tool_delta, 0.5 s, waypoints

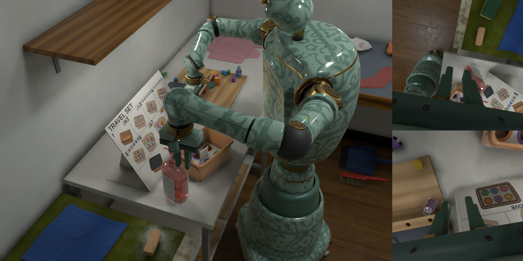R -22 987 1383, 0 100 -1, -37 -1 -93, 28. L -49 783 818, 1 100 0, -92 1 40, 18. Base. Camera 1898, -1 63 78, 100 2 0

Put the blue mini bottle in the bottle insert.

R460314504501500500500 L500500500 B500500500
